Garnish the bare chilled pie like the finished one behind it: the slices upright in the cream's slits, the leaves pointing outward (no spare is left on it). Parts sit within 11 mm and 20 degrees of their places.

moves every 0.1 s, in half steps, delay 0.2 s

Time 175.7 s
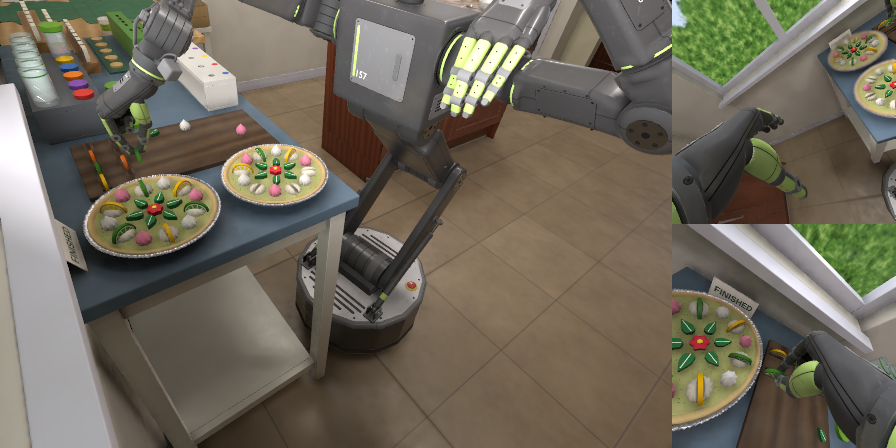C542 R416596398499600498410498456000t515539624i516555625m507544565r491541557l479540552e431535486 L553549375500600500568500573096t515512623i521394624m504394625r487393622l472396602e624550371

R641498483500564502500e582488392
R639498485500562502500m500501499r500502499l500501499e588500395
R629500488502558502500e587514405
R611504489502552502500e571542421
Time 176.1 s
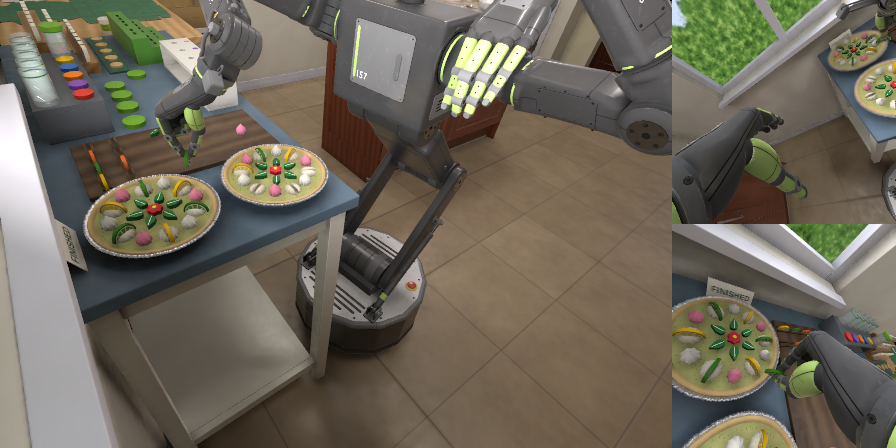C542 R443595394497600498400497500000t515539624i516555625m507544564r490541557l479541552e445530466 L554549374500600500568500573096t515512623i521394624m504394625r487393622l472396602e624550371

R590514491500542500500e552560437
R560518496500530500500e536550458
R534514499500518500500
R516506500500508500500
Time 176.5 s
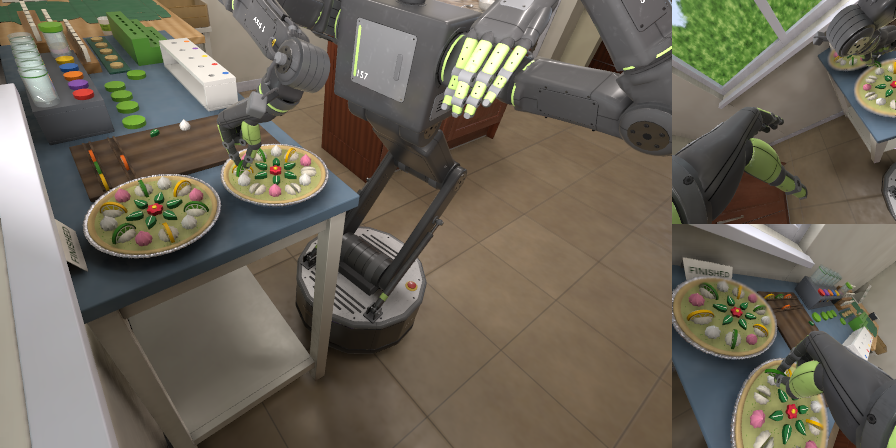C542 R468597391496600500408496538000t515539624i516555625m507545563r490543556l478542551e459537449 L554549374499600500568500573096t515512623i521394624m504394625r487393622l472396602e624549370

hold
hold
hold
R498512502498500496500
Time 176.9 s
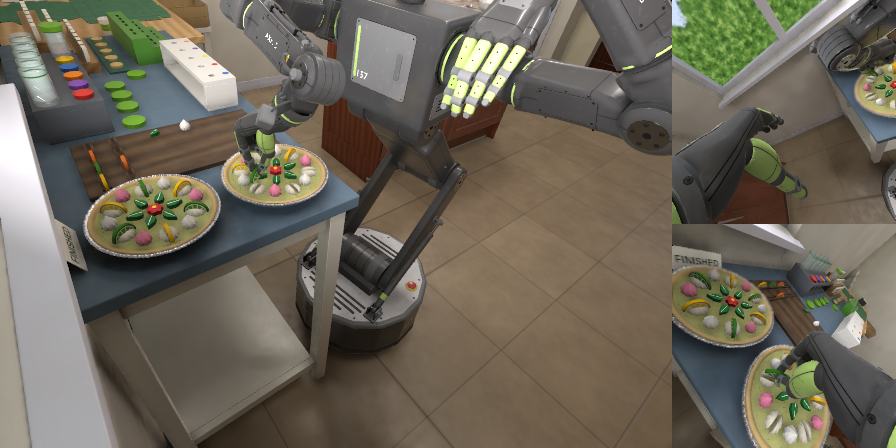C542 R473599390496600501411496546000t515539624i516555625m507545563r490543556l478542551e463541445 L554549375499600500568500573096t515512623i521394624m504394625r487393622l472396602e624549370

R496524502495500494500e486524501
R496528502e488530499
R498524502498500500500e494526499
R502516504e500518496
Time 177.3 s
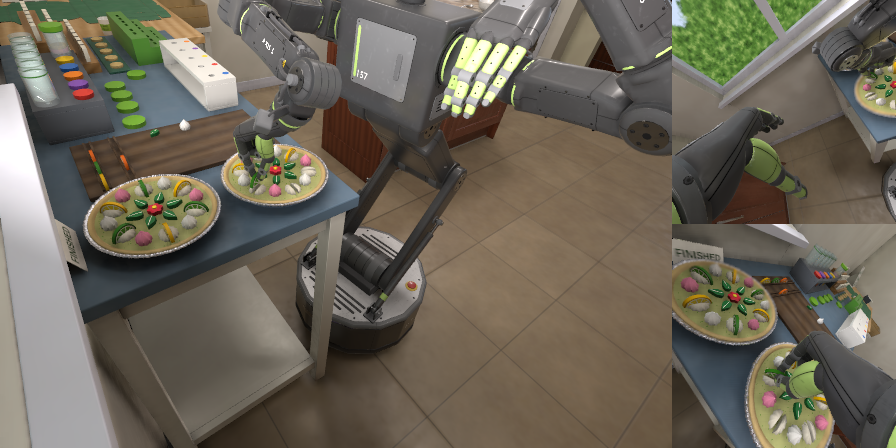C542 R473602390498600499411499546000t515539624i516555625m507545563r490543556l478542551e461543446 L554549374499600500568500573096t515512623i521394624m504394625r487393622l472396602e624549370

R502508504
hold
R500500502
hold
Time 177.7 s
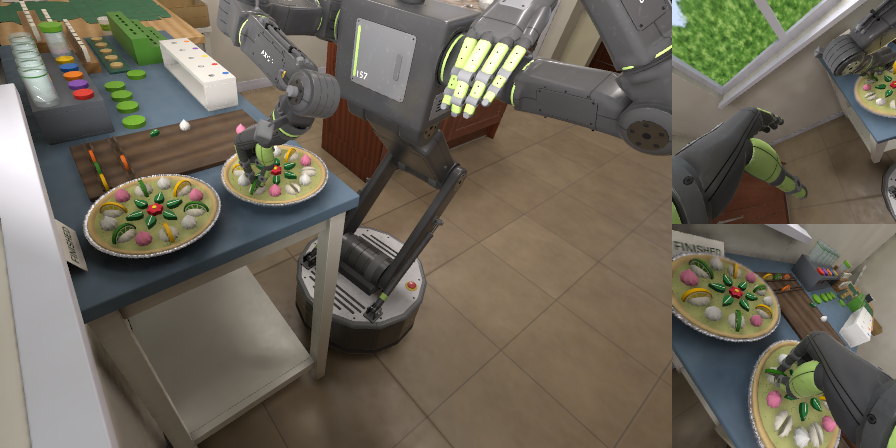C542 R473606390498600498411499546000t515539624i516555625m507545563r490543556l478542551e460547445 L554549374499600500568500573096t515512623i521394624m504394625r487393622l472396602e624549370

hold
R500496502t502508498i502491497
R500492502t501503499i501497499
R500492502t500499500i500501500
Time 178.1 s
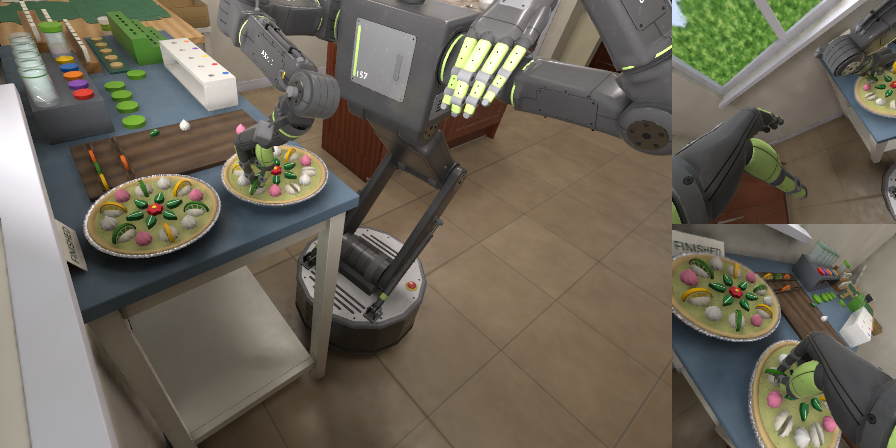C542 R473606390498600498411499546000t515539624i516555625m507545563r490543556l478542551e460547445 L554549374499600500568500573096t515512623i521394624m504394625r487393622l472396602e624549370

R500492504t500497500i499503500
R500486504t500495500i499505500
R498478504i499504500
R498470502t500498500m500500502r500499502l500499501
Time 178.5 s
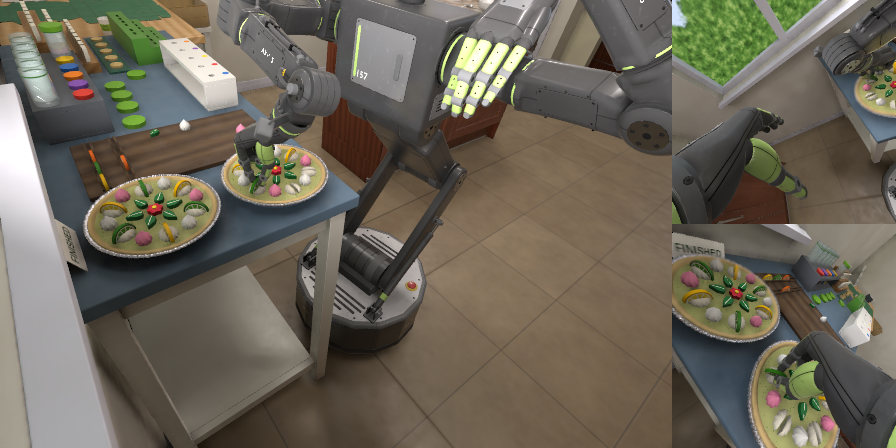C542 R473605390498600498411499546000t515536624i516557626m507545563r490543556l478542551e460547445 L554549374499600500568500573096t515512623i521394624m504394625r487393622l472396602e624549370

R498468502t500497500i499504500m500498506r500497503l501497503
R488472503500494500500m500499504r500498506l501498505
R470480503500486500500m499499507r500499504l500499504
R440488504500474498500i500501500r500500503e465476531
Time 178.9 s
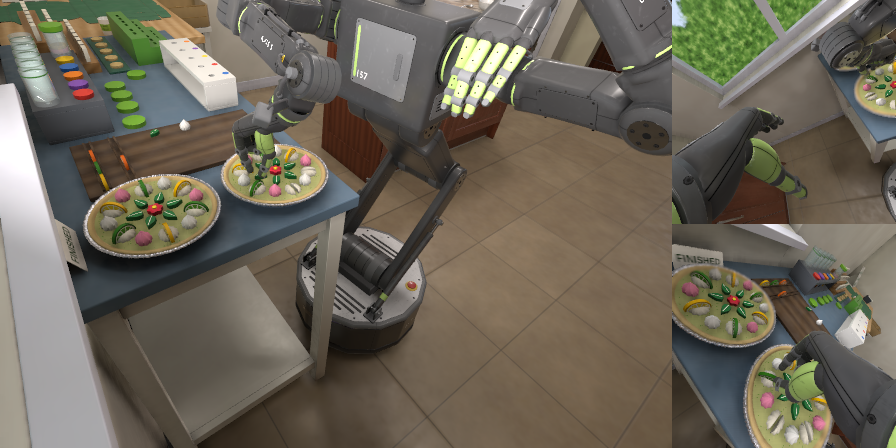C542 R472599390498600498411499545006t515532624i515562626m507544566r490541558l479540553e460544446 L554549374499600500568500573096t515512623i521394624m504394625r487393622l472396602e624549370

R410496505500464498500t500499500m500500505r500500502l500501503e452462549
R380498505500454500500m500500503r500500502e438468564
R362500503500444500500r500500502l500500502e427486575
R350500504500438498500m500500502r500500502l500500501e420510584
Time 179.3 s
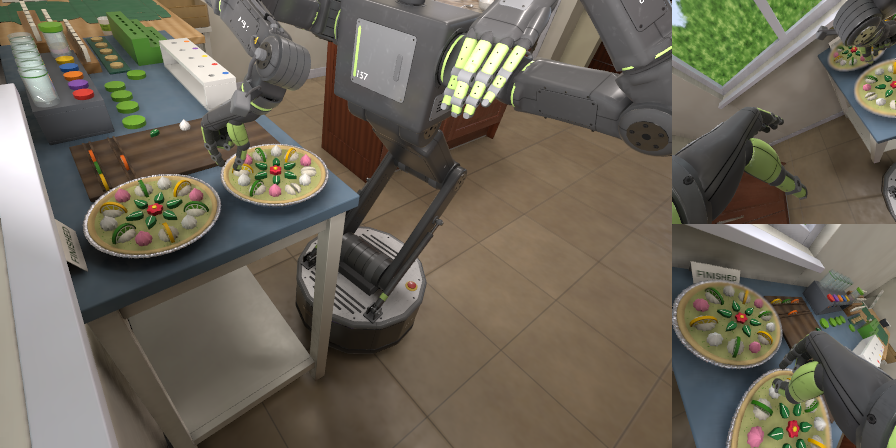C542 R457597390499600498403499524008t515531624i515564626m506544572r490540562l478540557e453538453 L554549374499600500568500573096t515512623i521394624m504394625r487393622l472396602e624549370

R346500503500436498500r500500502l500500501
R348502502500438500500r500500502l501500501
R358506504498440500500
R380522503498448500500
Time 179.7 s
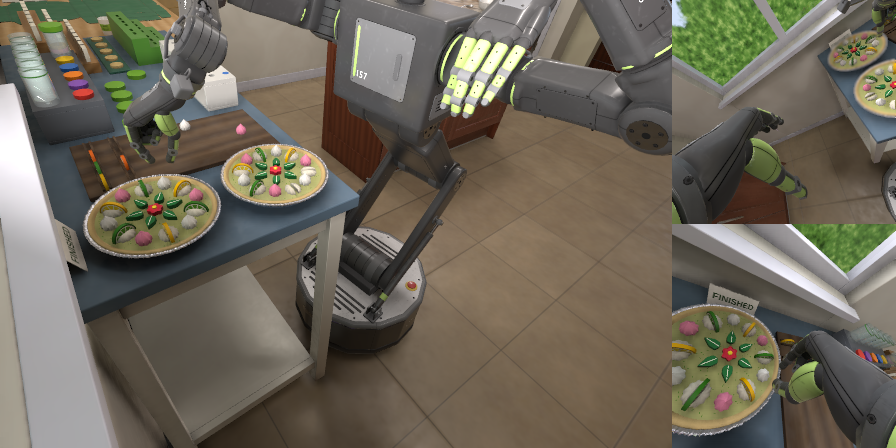C542 R424597391500600499402500478008t515530624i515564626m506544574r490540565l478540559e437539471 L553549375499600500568500573096t515512623i521394624m504394625r487393622l472396602e624549370

R406540503498458500500l500499501
R438538502498470500500
R462524502498482500500e495516507
R482508500498492500500
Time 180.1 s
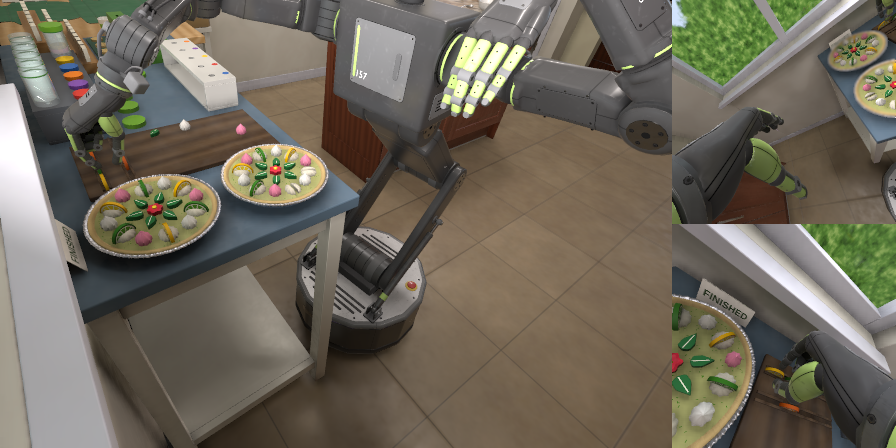C542 R399603392500600499416500445008t515530624i515564626m507544574r490540566l479539560e429547483 L554549375499600500568500573096t515512623i521394624m504394625r487393622l472396602e625550371

hold
hold
R502500502500500500500
hold
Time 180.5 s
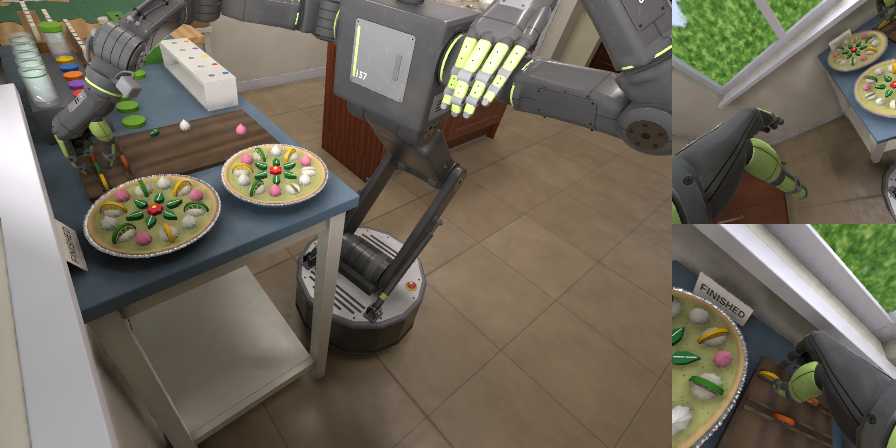C542 R396605391500600498420499440008t515530624i515564626m507544574r490540566l479539560e428549484 L554549375499600500568500573096t515512623i521394624m504394625r487393622l472396602e624550371

R502504502
R502510502
R502516502
R500520502t500504500i500494500
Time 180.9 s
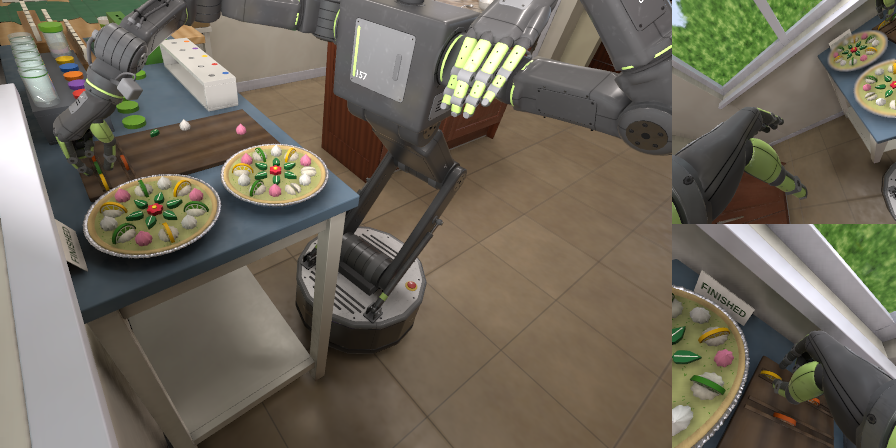C542 R396606391500600499420499440008t515530624i515564626m507544574r490540566l479539560e428550483 L554549375499600500568500573096t515512623i521394624m504394625r487393622l472396602e624550371

R500516502
R500510502t500504500i500494500
Rt500504500i501493500
Rt500504500i501494500
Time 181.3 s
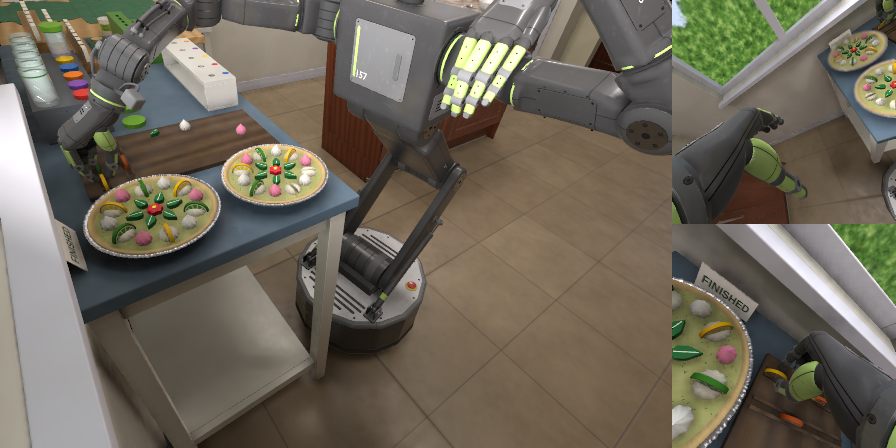C542 R396610391500600499420499440003t515534624i516559626m506544574r490540566l479539560e428552483 L554549374499600500568500573096t515512623i521394624m504394625r487393622l472396602e624550371

Rt500504500i501494499
Rt500501500
Rt501504499i501493498m500500499l500500499
R500490502t501509497i502489496m500500497r500500497l501500497
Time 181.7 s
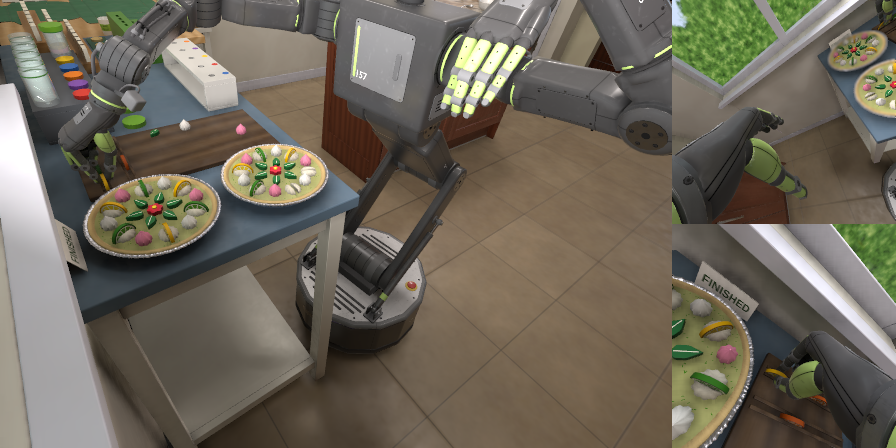C542 R396610391500600499420499440000t515536625i516555626m506544574r490540566l479539560e428552483 L554549375499600500568500573096t515512623i521394624m504394625r487393622l472396602e624550371

R500480504t501512496i502487495
R500466504m500500497
R502458504t501512496i502487496m500500497r500500497l501500497
R508464503m500500497
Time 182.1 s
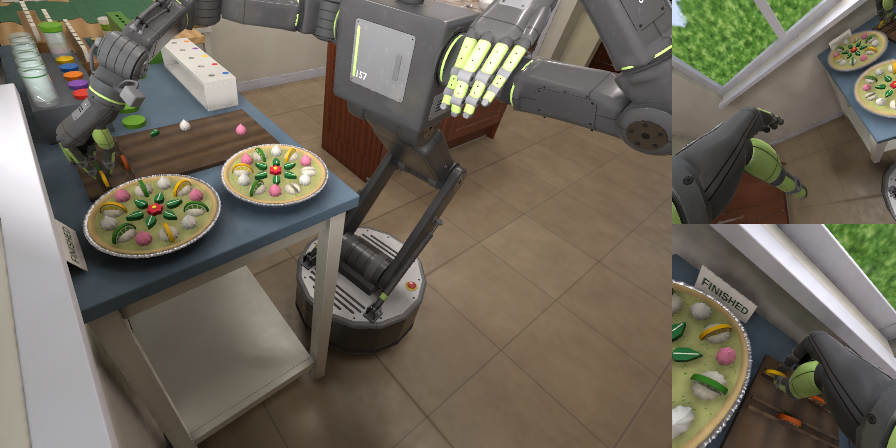C542 R396608391500600499420499440000t515537624i516553626m507544572r490540563l479539557e428551483 L554549374499600500568500573096t515512623i521394624m504394625r487393622l472396602e624550371

R518472502m500500497r500500497
R534466503500502500500m500500497r500500497l500500498
R555456503e505468508
R583468506500502502500t502511496m500500497r499501497l500501498e506466503
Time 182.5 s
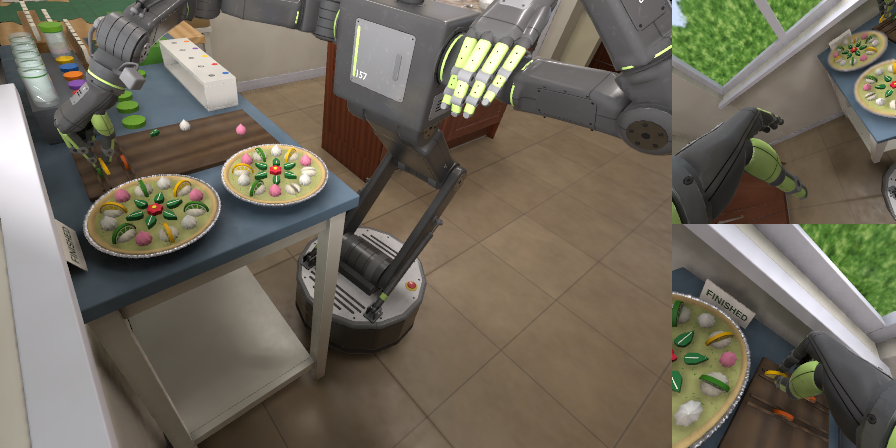C542 R398601391500600499420499440000t514537624i517553626m507544569r491540561l480539555e428548484 L554549375499600500568500573096t515512623i521394624m504394625r487393622l472396602e624550371

R609486506500502502500e508474497
R629496506500502500500m500500497l500501499e511480487
R639498507500504500500e518476474
R647498506m500501498r500501499l500501499e526474459
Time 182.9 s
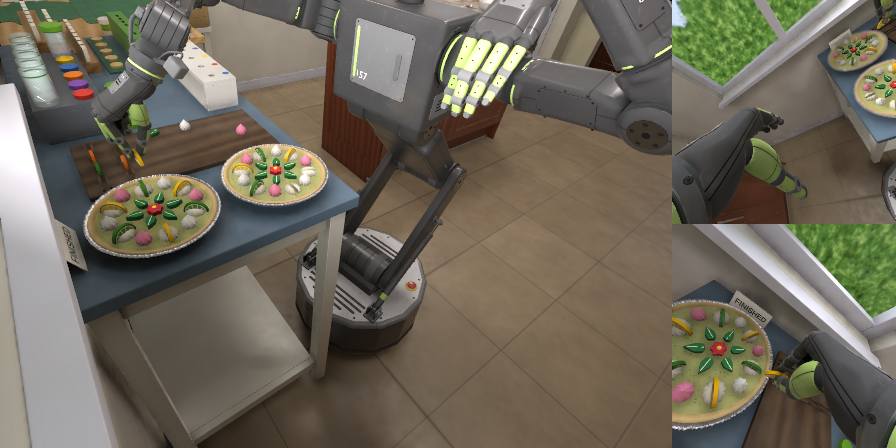C542 R419595392499600498419498442000t514537624i517552626m507544565r490541558l479540552e430542485 L554549375499600500568500573096t515512623i521394624m504394625r487393622l472396602e624550371

R651498506500504500500e535474448
R649498506498504500500
R645498506t503512497i502488496r500501499l500501499
R633496507500502502500
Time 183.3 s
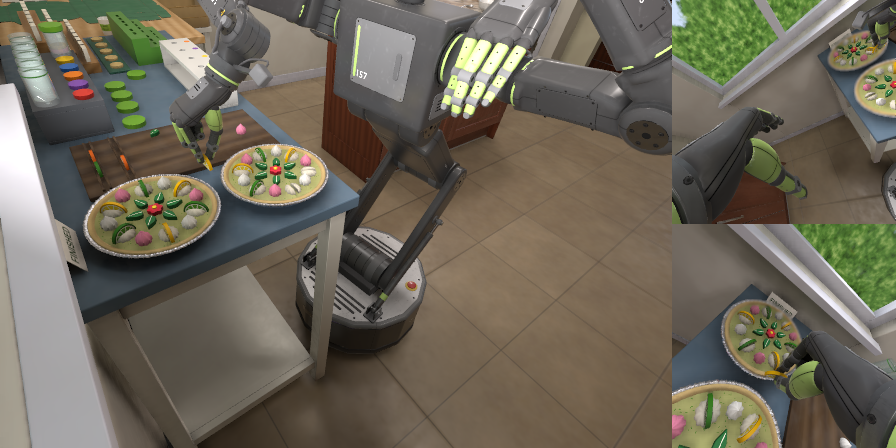C542 R452595392498600498417497444000t514536624i517552626m507545563r490542557l478541552e435536477 L554549374500600500568500573096t515512623i521394624m504394625r487393622l472396602e625550371

R619498507e560484436
R597506505500502500500
R575512505
R549514505
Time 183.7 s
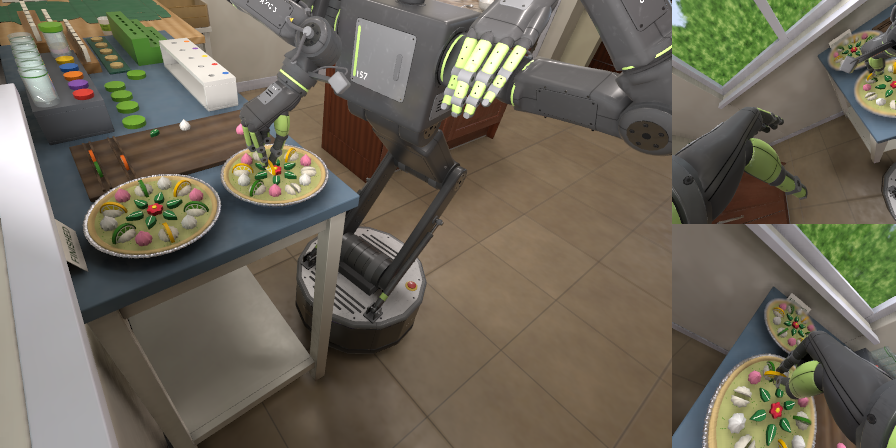C542 R480596393497600497416496445000t515536625i517552626m507545563r490542556l478542551e446533462 L554549374499600500568500573096t515512623i521394624m504394625r487393622l472396602e624550370

R528512503
R512506503
hold
hold
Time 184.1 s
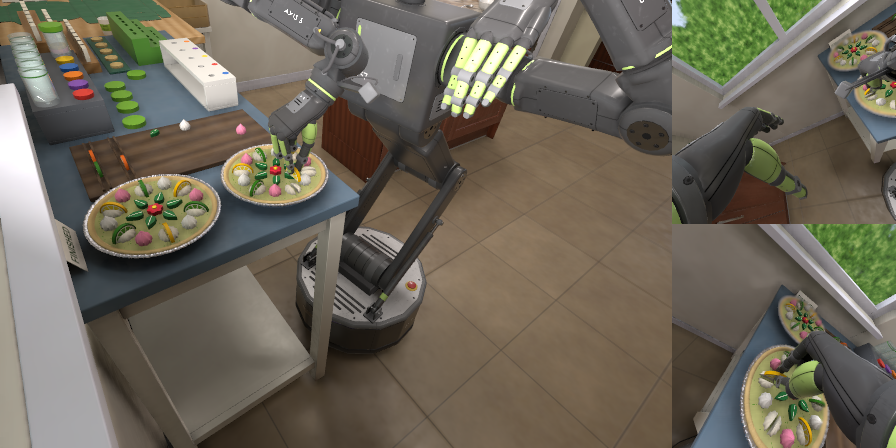C542 R490599393497600497416496446000t515536625i517552626m507545563r490542556l478542551e453534455 L554549374499600500568500573096t515512623i521394624m504394625r487393622l472396602e624549370

R502512500498504498500
R504524498496508496500
R502528498
R500524500
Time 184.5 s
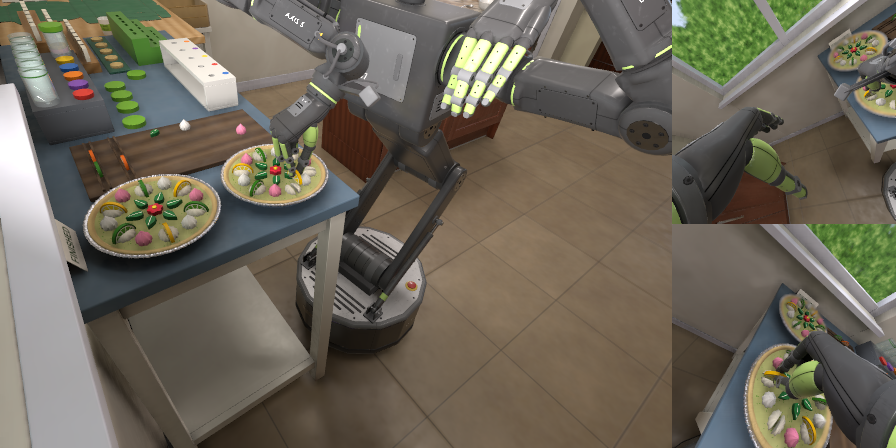C542 R491601393498600496415497447000t515536625i517552626m507545563r490542556l478542551e453535454 L554549375499600500568500573096t515512623i521394624m504394625r487393622l472396602e624549370

R500516502t503513495i501489496r500501500
R500512504
hold
hold
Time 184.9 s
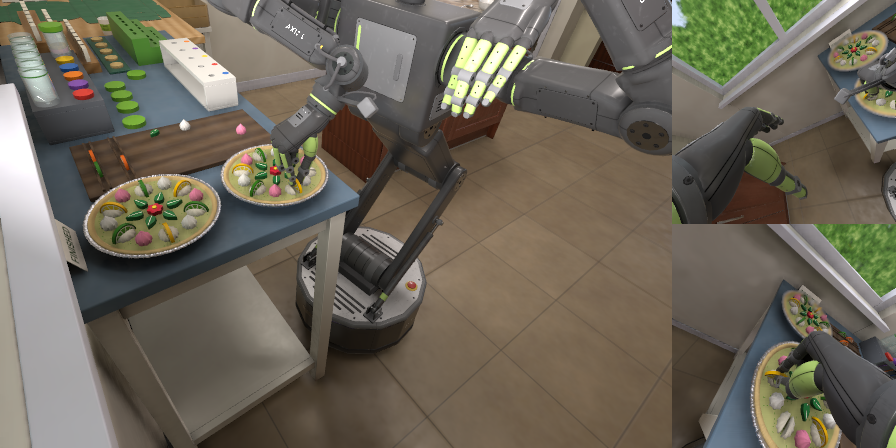C542 R491605392499600495414497449000t515537624i517552626m507545563r490543556l478542551e454538453 L554549375499600500568500573096t515512623i521394624m504394625r487393622l472396602e624549370

hold
hold
R500500504t502510497i501492497
R500494504t501503499i501497499
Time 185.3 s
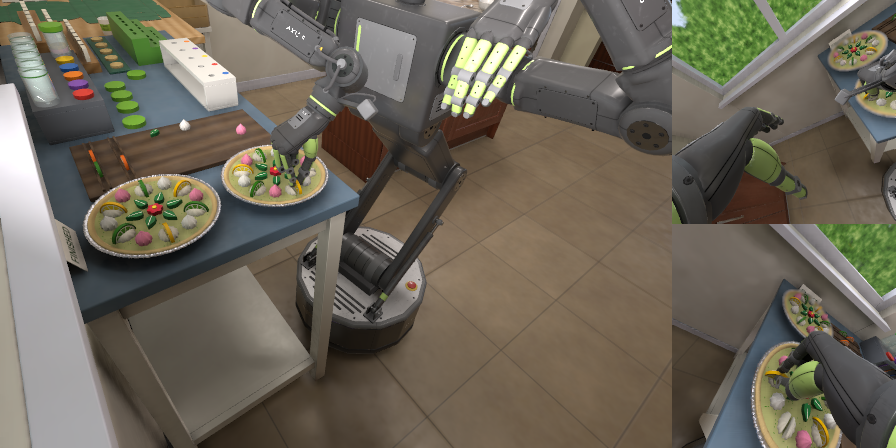C542 R491606392499600495414497449000t515536624i517552626m507545563r490543556l478542551e454538453 L554549375499600500568500573096t515512623i521394624m504394625r487393622l472396602e624549370

R500492504t500499500i500501500
R500490504t500498500i499504501
R500486504t500496499i499507501e500488504
R500480502t500494500i498513500m500499505r500498503l500498504e502484504
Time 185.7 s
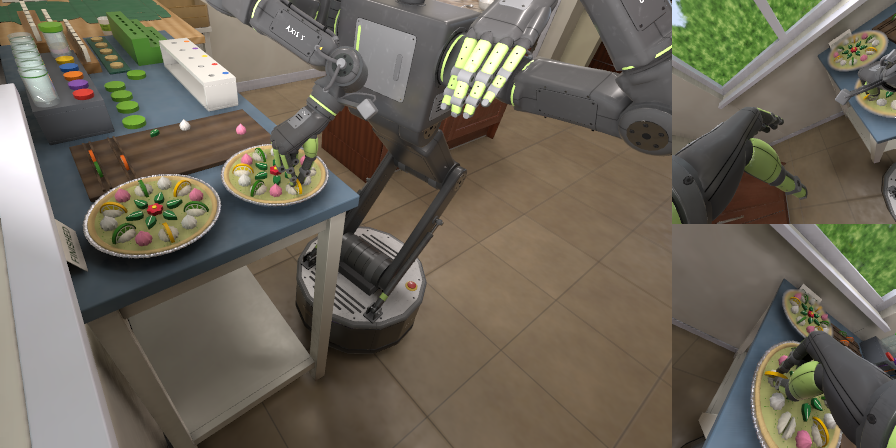C542 R491605392499600496414497449000t515533624i517551625m507545563r490543556l478542551e453538453 L554549374499600500568500573096t515512623i521394624m504394625r487393622l472396602e624549370

R500472502i498514500m500498507r500497504l500499503e501484506
R498466502t500497500m500499509r500498506l501498506e499484508
R492472503t500501500i500503499e495486511
R480480504t500503500m500501504r500500503l500500503
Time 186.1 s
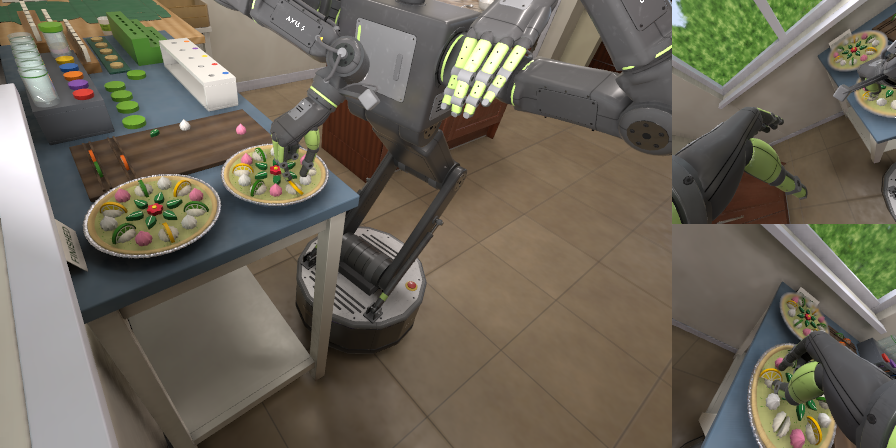C542 R491601392499600496414497449010t515528624i515563626m507543568r490541559l478540554e454535454 L554549374499600500568500573096t515512623i521394624m504394625r487393622l472396602e624549370

R460486506t500502500r500500502l500500502
R440492508500498498500m500500502r500500502l500500502
R417498510r500500502
R399500512500496500500r500500502
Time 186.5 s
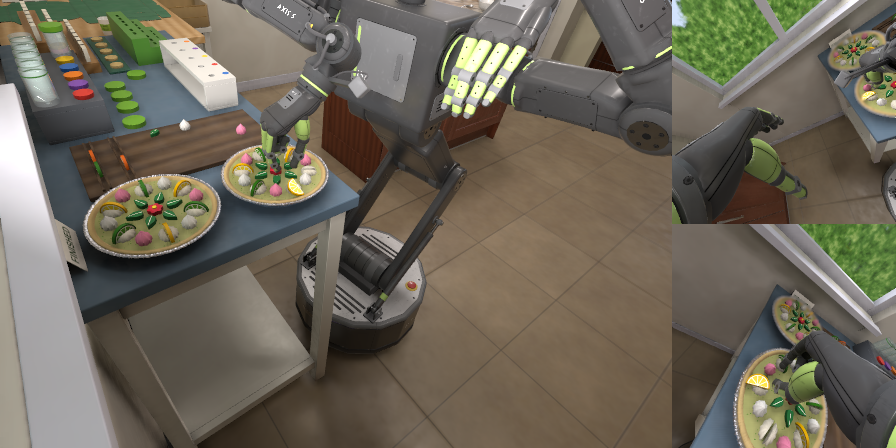C542 R485597393499600496414497449009t515530624i515564625m507544573r490540563l478540558e451533457 L554549374499600500568500573096t515512623i521394624m504394625r487393622l472396602e624549370

R385498513502496500500e446504567
R373498514502496500500e449506573
R363498513e451514575
R357500514500496500500e457520572
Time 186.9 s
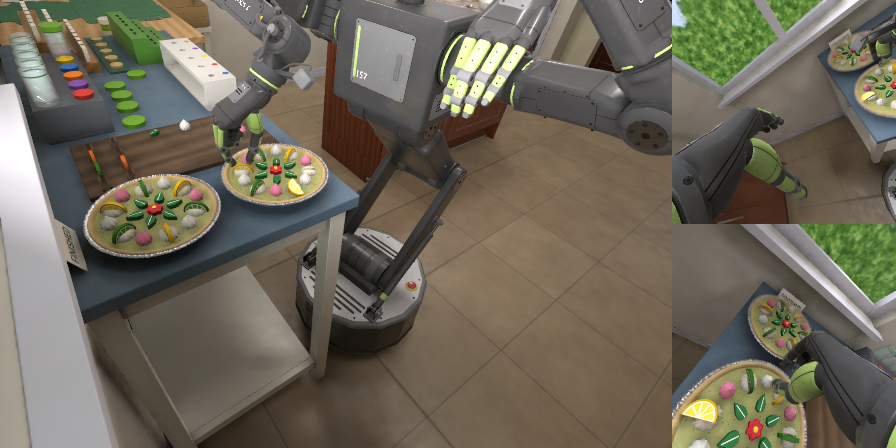C542 R461597395500600497416498446009t515530624i515564625m507543574r490540566l478539559e439535470 L553549375499600500568500573096t515512623i521394624m504394625r487393622l472396602e624550370

R355500514500496500500e464522566
R355500516502496500500e473522553
R359500515502496500500e480520544
R367500513500496500500e485522532
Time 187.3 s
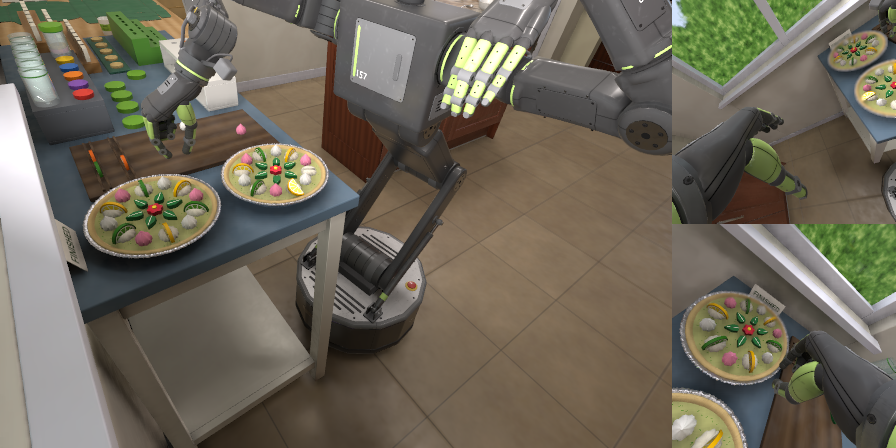C542 R429597398500600497417498444009t515530624i515564625m507543574r490540566l478539559e430539487 L554549375499600500568500573096t515512623i521394624m504394625r487393622l472396602e624550371

R383510511e490522517
R401520511500498502500
R420528508500496502500
R440530506
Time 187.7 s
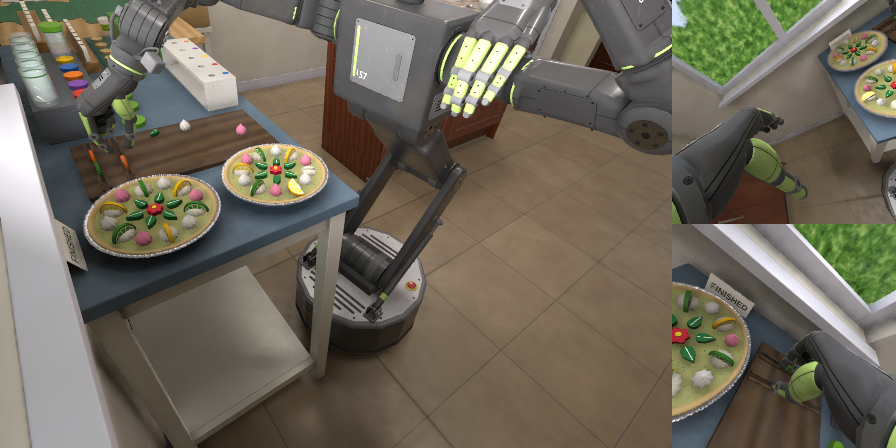C542 R401599401500600498419499442009t515530624i515564625m507543574r490540566l478539559e427543493 L554549375499600500568500573096t515512623i521394624m504394625r487393622l472396602e624550371

R460524506
R476514504
R490504503
hold
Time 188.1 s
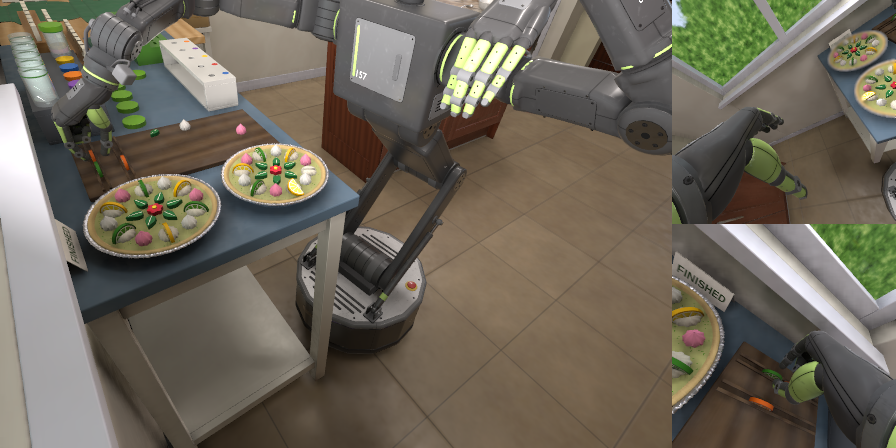C542 R390604402500600499420499441009t515530624i515564625m507543574r490540566l478539559e426549493 L553549375500600500568500573096t515512623i521394624m504394625r487393622l472396602e624550371

hold
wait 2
R500504500
R502510500
R502516500
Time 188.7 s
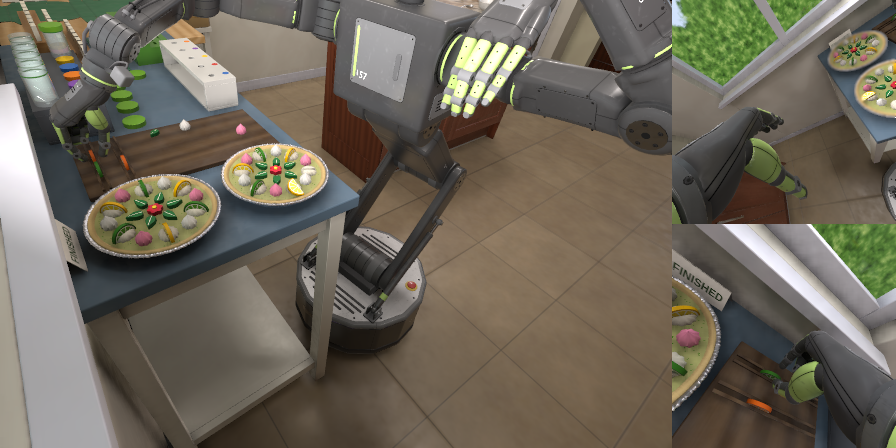C542 R388605402499600498420499441009t515530624i515564625m507543574r490540566l478539559e425549493 L554549375499600500568500573096t515512623i521394624m504394625r487393622l472396602e624550371

R500520502t500504500i500496500
R500516502
R500508502t500504500i500496500
Rt500504500i500495500
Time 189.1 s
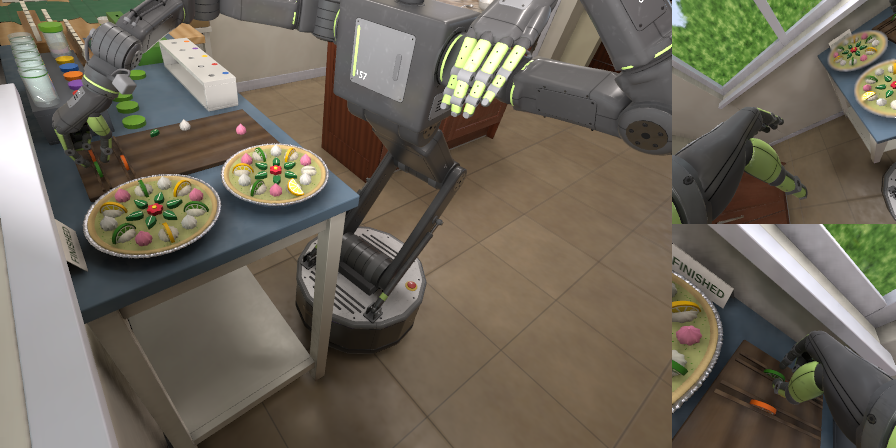C542 R389609401499600498420499441008t515531624i515563625m507543574r490540566l478539559e425551492 L554549375499600500568500573096t515512623i521394624m504394625r487393622l472396602e624550371

Rt500504500
Rt500504500i501495500
Rt500504500i501495500
Rt500502500
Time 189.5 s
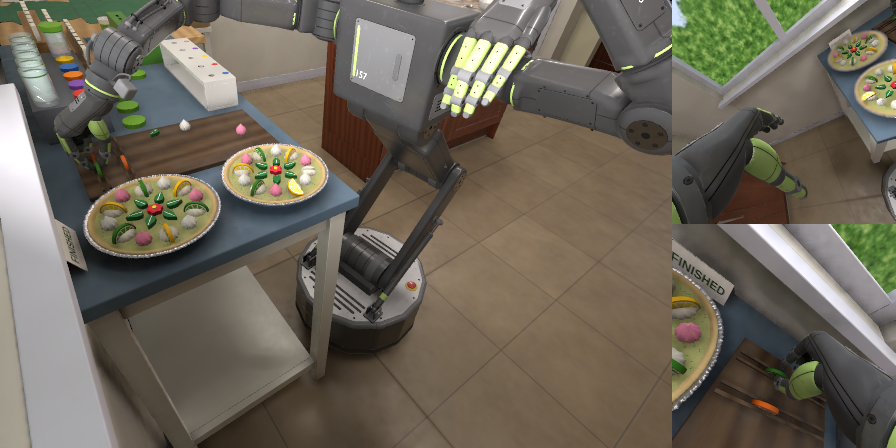C542 R388610401499600498420499441000t515536624i516557626m507543574r490540566l478539559e425552492 L554549375499600500568500573096t515512623i521394624m504394625r487393622l472396602e624550371

R500492502t500503499i500496499
R500482502t501508497i501492496m500500497r500500498l501500498
R500466502t501512496i502489495r500500497
R502456504t501511496i502490496m500500497l501500497
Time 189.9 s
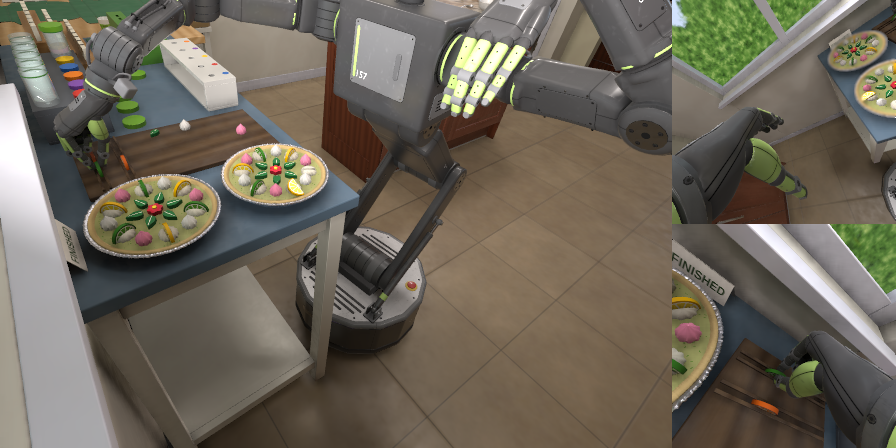C542 R388610401499600498420499441000t515537625i516555626m507543574r490540566l478539559e425552492 L554549375499600500568500573096t515512623i521394624m504394625r487393622l472396602e624550371

R508462503500496500500t501511496i502489496m500500497r500500497
R518474504500494500500m500500497r500500497l500500498e501482508
R533468505500488500500m500500497l500500498e499480514
R551460507500484500500m500500497r500500497l500500498e500476522
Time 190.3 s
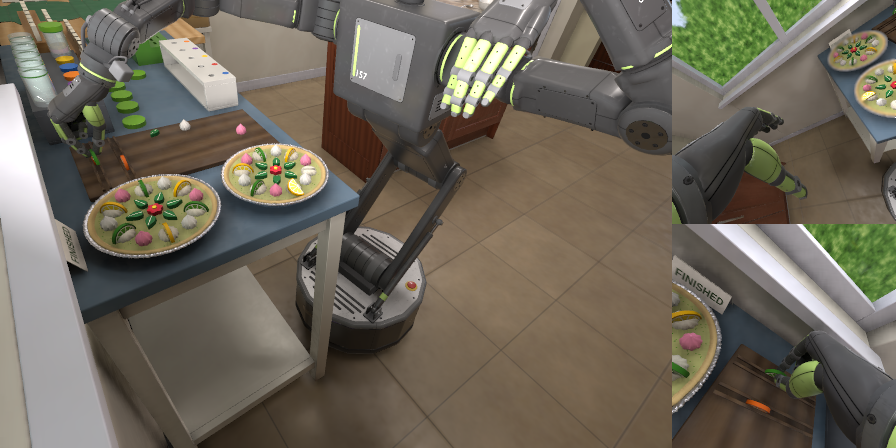C542 R389602402499600498420499440000t515539624i517555625m507543571r490540562l479539556e425549493 L554549375499600500568500573096t515512623i521394624m504394625r487393622l472396602e624550371

R577470509500478500500
R603486510500474500500m500500497r500501497l500501498
R622492512500470500500
R636496513498466500500m500500497l500501498e500488518
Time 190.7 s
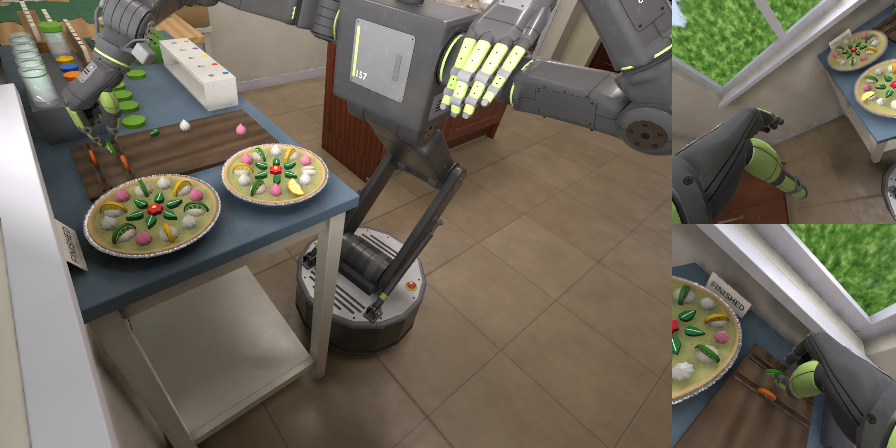C542 R401596402499600498428498431000t515539624i517555625m507544567r490540559l479540554e425544498 L554549375500600500568500573096t515512623i521394624m504394625r487393622l472396602e624550371

R646498514498462500500m500501498r499501499e501486512
R654498515500460500500e504488496
R656498515500460498500e505490485
R654498515500460498500t502510497m500501499r500501499l500501499e509488471
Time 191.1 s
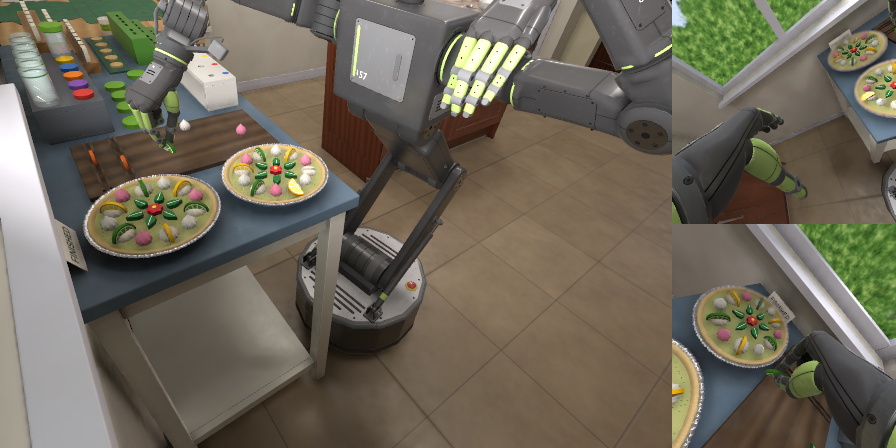C542 R430595404498600497448497415000t515539624i517555625m507544564r490541557l479541552e425542502 L554549375499600500568500573096t515512623i521394624m504394625r487393622l472396602e624550371

R650498514500462500500e510486461
R642496513498464500500e515486450
R630498512498468498500e517488448
R614500511500472498500e521488446
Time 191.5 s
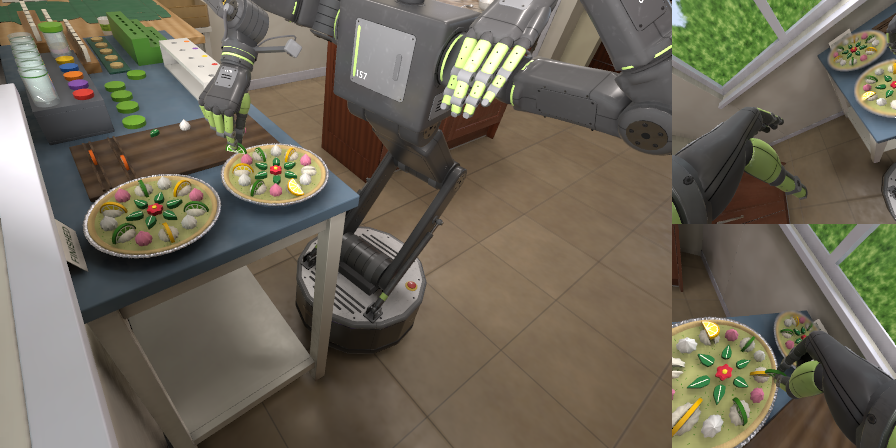C542 R464595407499600497475497403000t515538624i517554625m507545563r490542556l478542551e427539497 L554549375500600500568500573096t515512623i521394624m504394625r487393622l472396602e624550371

R591506509500476498500
R571510507500480498500
R547514508500486500500
R527512505500492500500
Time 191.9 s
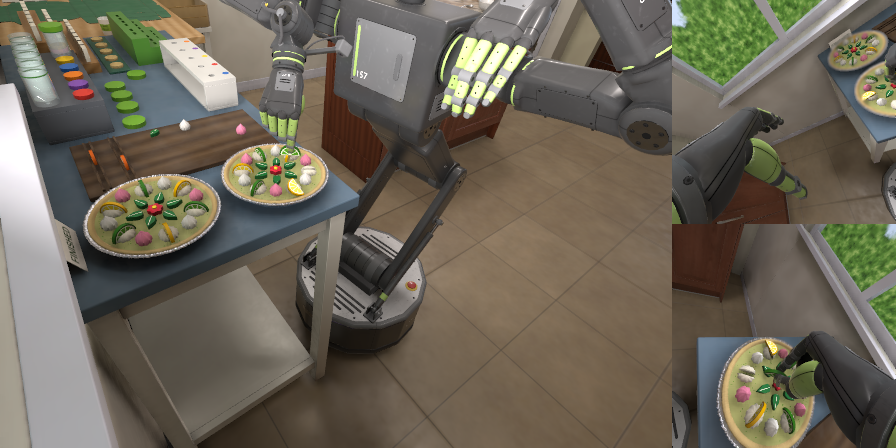C542 R489596409500600496497496400000t515538624i517554625m507545563r490542556l478542551e431537485 L554549374499600500568500573096t515512623i521394624m504394625r487393622l472396602e624550371

R510506503
hold
hold
hold
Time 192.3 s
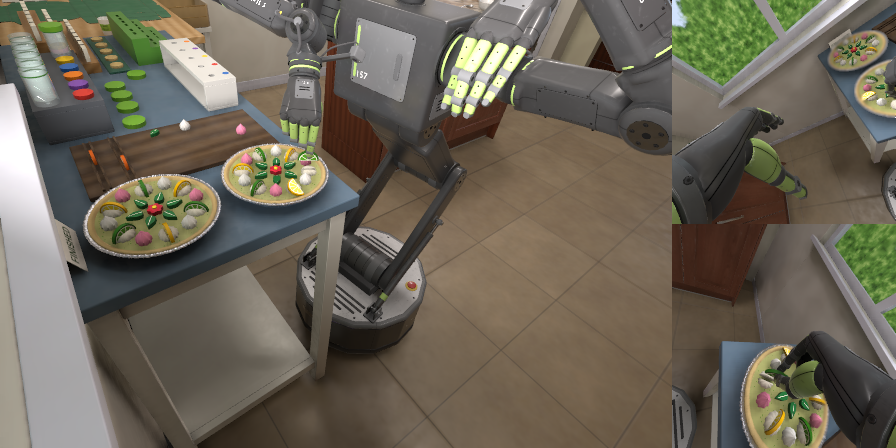C542 R497599409500600496504496400000t515538624i517554625m507545563r490542556l478542551e433538480 L554549375499600500568500573096t515512623i521394624m504394625r487393622l472396602e624550370

hold
R502512504504496500500
R504524504508494497500
R504528504
R502524502502498500500
R500516502
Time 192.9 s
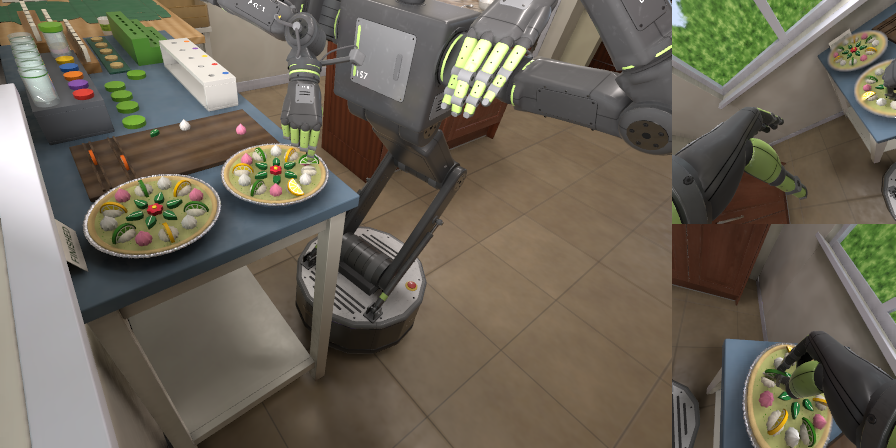C542 R497602409501600499506499400000t515538624i517554625m507545563r490542556l478542551e433539479 L554549375499600500568500573096t515512623i521394624m504394625r487393622l472396602e624550371

R498508502
R498502504
hold
hold
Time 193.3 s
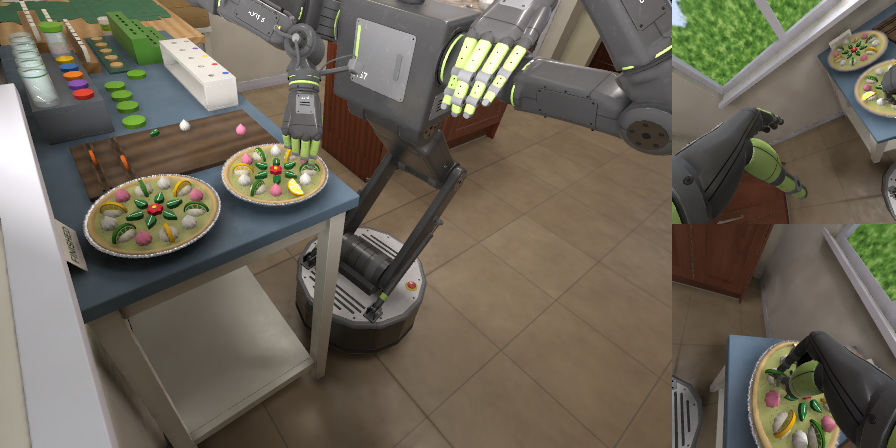C542 R497606409501600500507500400000t515538624i517554625m507545563r490542556l478542551e432542478 L554549374499600500568500573096t515512623i521394624m504394625r487393622l472396602e624550371

R500498502
Rt502508497i501492497r500501500
R500496502t500503499i500497499r500501500
R500492502t500499500i500501500r500499500
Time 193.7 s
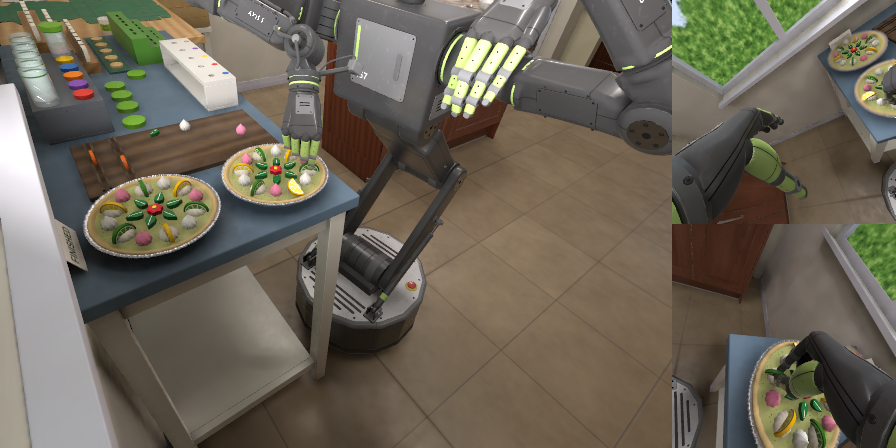C542 R497606409501600500507500400000t515538624i517554625m507545563r490542556l478542551e432542478 L554549375499600500568500573096t515512623i521394624m504394625r487393622l472396602e624550371

R500492502t500497500i500503500r500499500
R498492502t500496500i500504500
R498486502e502486504
R500480502i499503500m500500502r500499502l500499501e504480504
